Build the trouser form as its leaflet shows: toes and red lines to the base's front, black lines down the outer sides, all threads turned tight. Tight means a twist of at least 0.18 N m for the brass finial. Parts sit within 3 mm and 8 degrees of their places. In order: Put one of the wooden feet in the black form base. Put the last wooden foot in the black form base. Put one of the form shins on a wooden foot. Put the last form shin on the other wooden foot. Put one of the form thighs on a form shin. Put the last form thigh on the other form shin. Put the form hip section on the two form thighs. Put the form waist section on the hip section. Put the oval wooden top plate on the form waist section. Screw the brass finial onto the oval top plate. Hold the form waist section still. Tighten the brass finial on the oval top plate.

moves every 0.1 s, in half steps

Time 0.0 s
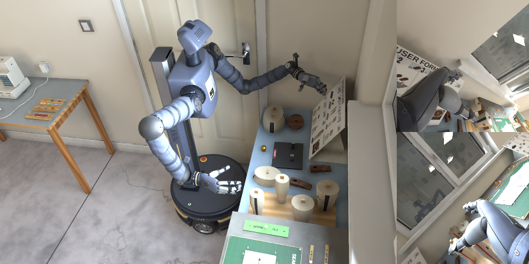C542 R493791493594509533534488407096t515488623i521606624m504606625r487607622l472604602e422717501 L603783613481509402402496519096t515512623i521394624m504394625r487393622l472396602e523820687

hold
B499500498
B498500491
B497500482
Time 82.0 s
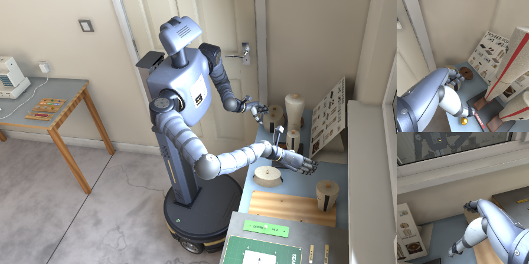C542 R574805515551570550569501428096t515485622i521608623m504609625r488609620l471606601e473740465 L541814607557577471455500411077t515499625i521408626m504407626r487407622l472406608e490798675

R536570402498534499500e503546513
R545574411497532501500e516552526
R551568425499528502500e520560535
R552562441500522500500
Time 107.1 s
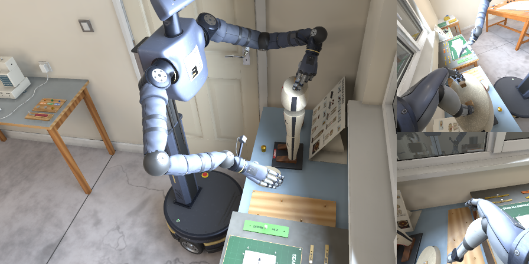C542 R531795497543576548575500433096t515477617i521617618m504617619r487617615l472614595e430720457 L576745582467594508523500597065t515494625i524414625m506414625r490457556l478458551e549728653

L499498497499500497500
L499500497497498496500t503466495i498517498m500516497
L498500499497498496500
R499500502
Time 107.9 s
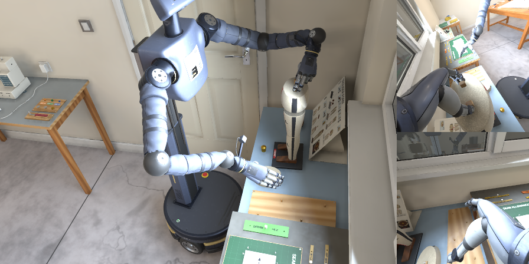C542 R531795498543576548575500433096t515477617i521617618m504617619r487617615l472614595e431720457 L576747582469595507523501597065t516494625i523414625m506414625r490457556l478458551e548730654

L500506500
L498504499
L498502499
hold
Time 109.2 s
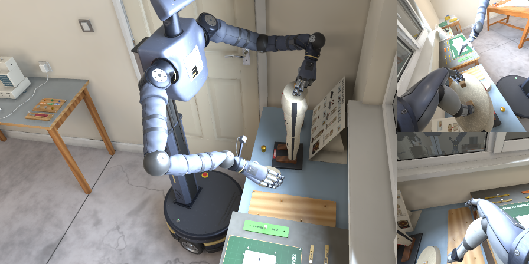C542 R531795498543576548575500433096t515477617i521617618m504617619r487617615l472614595e431720457 L576753582469595506523501597065t516494625i523414625m506414625r490457556l478458551e547732654

L499500502t500501500i500499500m500499500
Lt500502500i500498500m500498500
Lt500502500i500497500m500497500
Lt500503500i500496500m500496500
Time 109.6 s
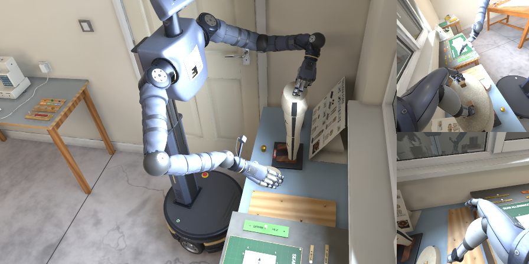C542 R531795498543576548575500433096t515477617i521617618m504617619r487617615l472614595e431720457 L576753582469595507523501597071t516498624i524412625m506412625r490457556l478458551e547732654

Lt500506500i500492500m500492500r500502504l501502504
Lr500501504l500501503
Lt500502500r500500505l501502505
L503492499r500501505l500501503
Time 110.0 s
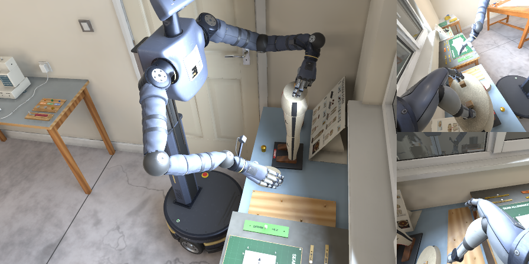C542 R531795498543576548575500433096t515477617i521617618m504617619r487617615l472614595e431720457 L576753582469595507523501597084t515503624i524404625m506404625r490458560l478460554e547732654

L507480499r500501505
L509464496r500501503l500500502
L508448488501500498500r500500502
L490438475500500496500t500508499i500492500m500491500l501500502
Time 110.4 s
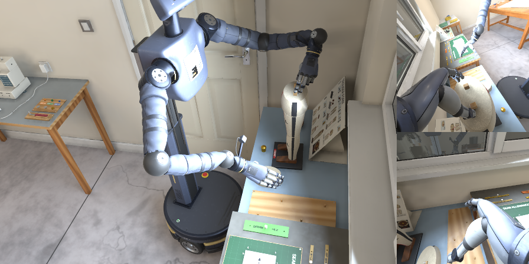C542 R531795498543576548575500433096t515477617i521617618m504617619r487617615l472614595e431720457 L578746581469595507523500597084t515503624i524404625m506404625r490460565l478461558e550729652

L457440456498500495500t500509499i500490499m500489500r500500501
L428448439497500492500t500507499l500500501
L410460430498502490500l500500501
L403486431496502489500
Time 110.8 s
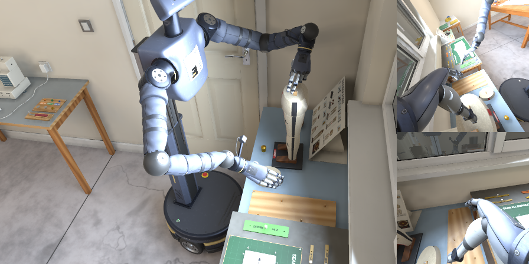C542 R531795498543576548575500433096t515477617i521617618m504617619r487617615l472614595e431720457 L565735569475597506523500597096t515512623i524394624m506394625r490460566l478461559e551728647

L405524434496502487500
R502500501 L420564446496502485500
L439594460496502485500
L458612472496502487500
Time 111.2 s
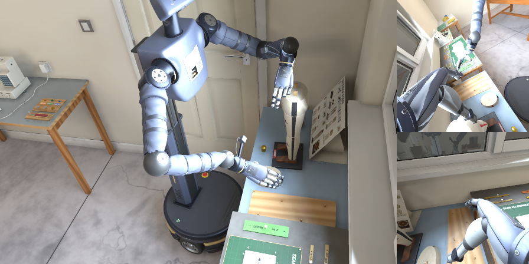C542 R531795498543576548575500433096t515477617i521617618m504617619r487617615l472614595e431720457 L548746557486599504525500597096t515512623i524394624m506393625r490460566l478461559e546737644

L471620481495500488500
L478622487495500488500
L480624490496502487500
R498500499 L483626489496502485500
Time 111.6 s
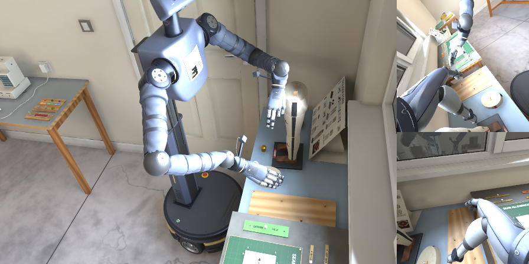C542 R531795498543576548575500433096t515477617i521617618m504617619r487617615l472614595e431720457 L543772554494600501525500597096t515512623i524394624m506393625r490460566l478461559e536747649

L483626489496502487500
L482624491497502487500
L482624491497502487500
L485624490496500487500
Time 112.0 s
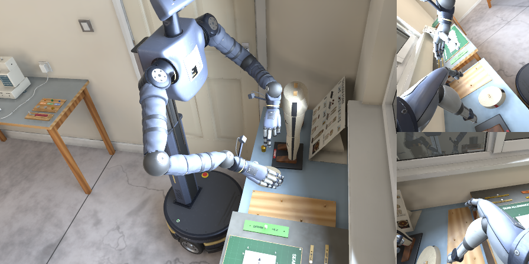C542 R531795498543576548575500433096t515477617i521617618m504617619r487617615l472614595e431720457 L540799551504600499527500596096t515512623i524394624m506393625r490460566l478461559e527755650

L485626490496500487500
L483626489497502487500
L483624489496502489500
L485618490496500489500
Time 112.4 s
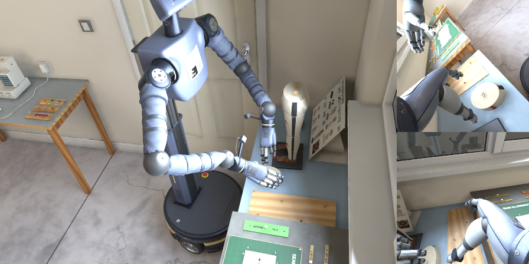C542 R531795498543576548575500433096t515477617i521617618m504617619r487617615l472614595e431720457 L537825549512599497528500596096t515512623i524394624m506393625r490460566l478461559e518761647

L486608493497500492500
L492584494498500495500
L493556496
L496530498499500497500
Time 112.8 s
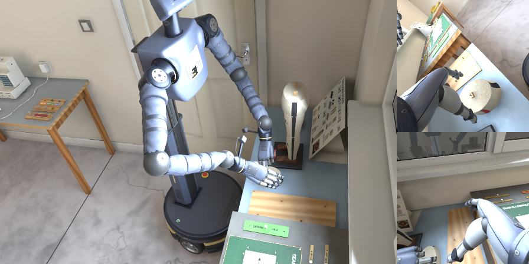C542 R531795498543576548575500433096t515477617i521617618m504617619r487617615l472614595e431720457 L534844548516599496528500596096t515512623i524394624m506393625r490460566l478461559e513764641

hold
hold
hold
hold
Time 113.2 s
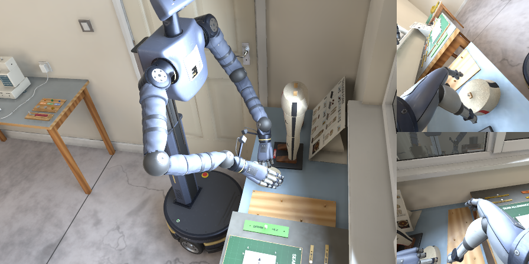C542 R531795498543576548575500433096t515477617i521617618m504617619r487617615l472614595e431720457 L534845547517599495528500596096t515512623i524394624m506393625r490460566l478461559e513764640

L503508499
L504518500
L505532498
L506544496
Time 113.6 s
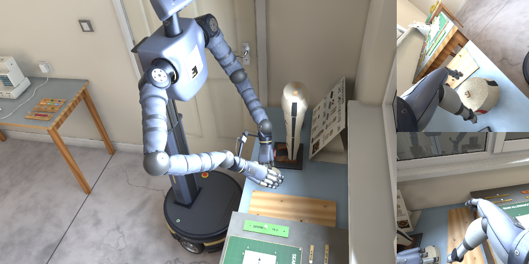C542 R531795498543576548575500433096t515477617i521617618m504617619r487617615l472614595e431720457 L535850547516599496528500596096t515512623i524394624m506393625r490460566l478461559e513764638

L508546497
L508540497t500497501i500504501m500504500
L505528498t500489501i500512501m500512500
L503518499t500489501i500506501m500512500
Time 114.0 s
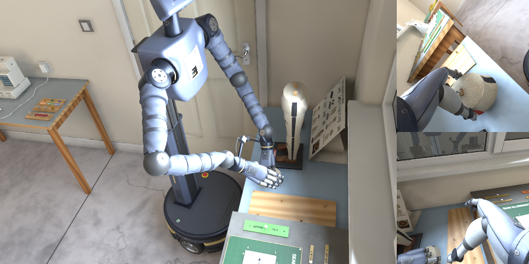C542 R531795498543576548575500433096t515477617i521617618m504617619r487617615l472614595e431720457 L536858547516599496528500596090t516507624i524402625m506402625r490460566l478461559e513764631

L502510501t499500500i500502500m500505500
Lt500491502i500505501m500503500
Lt501470502i499515502m500512500r500500497l500500498
Lt502450497i499523501m500521498
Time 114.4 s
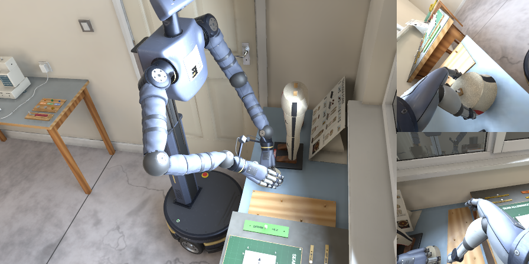C542 R531795498543576548575500433096t515477617i521617618m504617619r487617615l472614595e431720457 L536858547517598495528500596086t516504625i524403626m506403625r490460564l478461558e513764630

Lt502446494i498527500m500525497r500500497l501500497
Lt502448494r500500497
L500500500501500498500t502451495i498526501r500500497l501499498
L501488498t501453496i498525501m500524498r500500497l501499498
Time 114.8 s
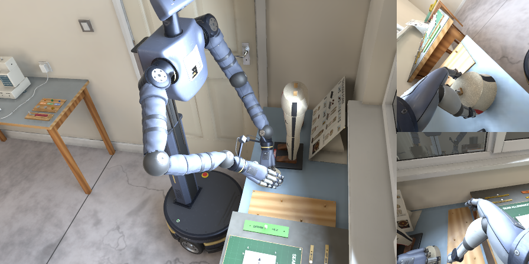C542 R531795498543576548575500433096t515477617i521617618m504617619r487617615l472614595e431720457 L536858547517598495528500596085t516502625i524403625m506403625r490460561l479460555e513764630

L501472498t501455496m500523498r500500497l500500498
L501442498t501455497l500500498
L499416502r500499497l500500498
R499498502 L499400502l500499498
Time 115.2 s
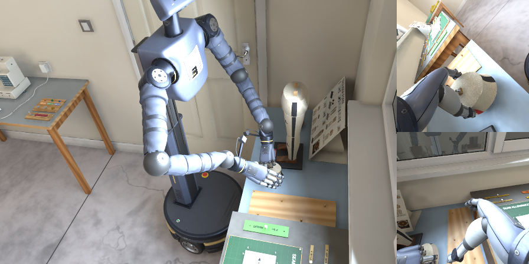C542 R531795498543576548575500433096t515477617i521617618m504617619r487617615l472614595e431720457 L537845547517598495528499596085t515503625i524403625m506403625r490459558l479460552e514764638

L500396500
L501392498
L502388496r499499499l500499499
L502382496
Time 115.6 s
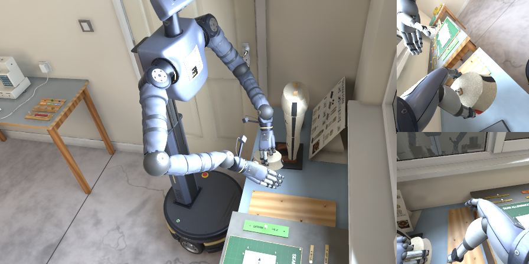C542 R531795498543576548575500433096t515477617i521617618m504617619r487617615l472614595e431720457 L537822546518598495528499596085t515503625i524403625m506403625r490458556l478458551e518761646

L503376495
L503372495
L501372494
L501372494
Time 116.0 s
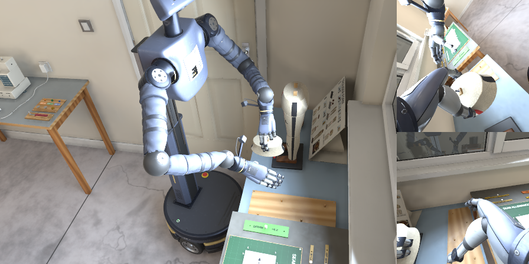C542 R531795498543576548575500433096t515477617i521617618m504617619r487617615l472614595e431720457 L537795546518598495528500596085t515503625i524403625m506403625r490458556l478458551e524757648

L501372494
L501372494
L502372492
L504372493e544470457
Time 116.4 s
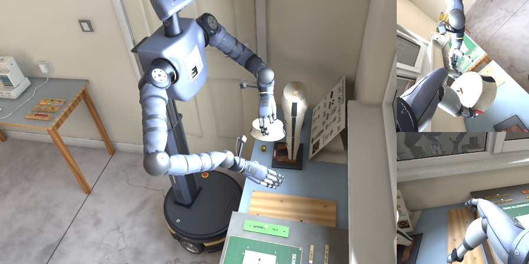C542 R531795498543576548575500433096t515477617i521617618m504617619r487617615l472614595e431720457 L538768544518598495528500596085t515503625i524403625m506403625r490458556l478458551e533751643

L506372496
L516374508
L528380521499498502500
L537406534499482502500
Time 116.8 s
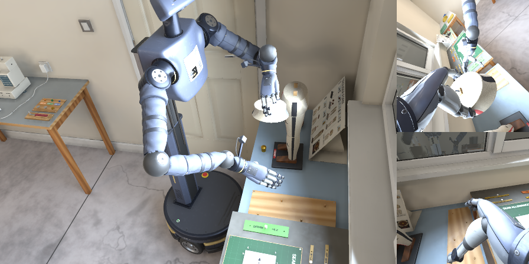C542 R531795497543576548575500433096t515477617i521617618m504617619r487617615l472614595e431720457 L542743547517598495526500597085t515503625i524403625m506403625r490458556l478458551e543742636

L544432542500464500500
L541458543502450501500
L539474538502440501500
L536486536500436500500
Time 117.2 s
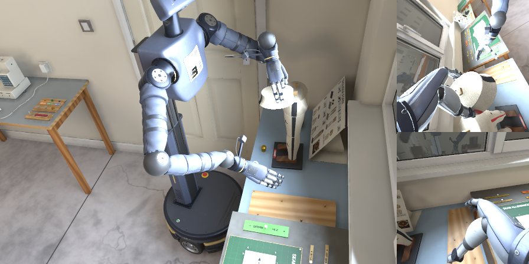C542 R531795498543576548575500433096t515477617i521617618m504617619r487617615l472614595e431720457 L551735556517599502488500599085t515503625i524403625m506403625r490458556l478458551e546737639

L536490536500434500500
L536496536500434500500e511480519
L538500539501434498500e523456534
L543504544501436498500e529442544
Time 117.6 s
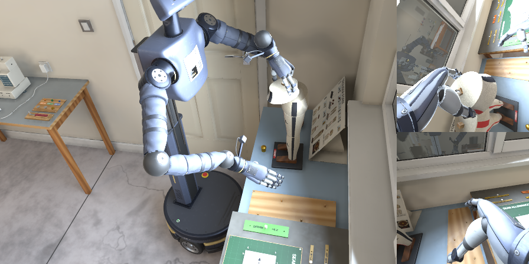C542 R531795498543576548575500433096t515477617i521617618m504617619r487617615l472614595e431720457 L559734564514598510443500582085t515503625i524403625m506403625r490458556l478458551e549733644

L545508545500436500500e528440543
L547510548500434500500e522440540
L550510552500434500500t503455497r500499500e518442536
R500500500 L550510552500440500500e514448534
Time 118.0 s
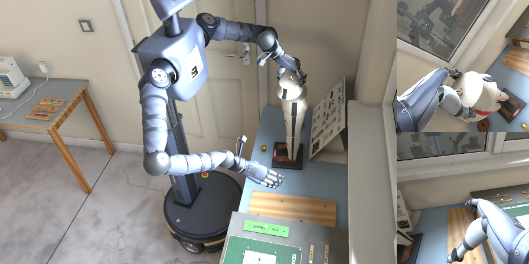C542 R531795498543576548575500433096t515477617i521617618m504617619r487617615l472614595e431720457 L569737575508598515412500547085t515503625i524403625m506403625r490458556l478458551e553720653

L546510550500450500500e510454530
L537506539500464500500e505464525
L525504526500476500500e502480514
L512502513e501492507
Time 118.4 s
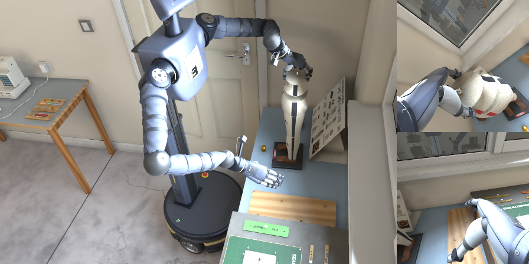C542 R531795498543576548575500433096t515477617i521617618m504617619r487617615l472614595e431720457 L576738582504599517403500524085t516503625i524403625m506403625r490457556l478458551e555713658

hold
hold
hold
L496500498
L495502497
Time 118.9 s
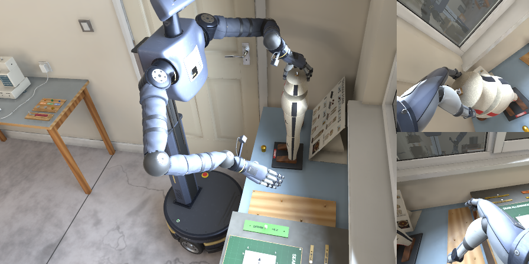C542 R531795498543576548575500433096t515477617i521617618m504617619r487617615l472614595e431720457 L576738582504598517403500524085t516503625i524403625m506403625r490457556l478458551e555713658

L496506496502500501500
R498500499 L497508496
L498510499
L497510501
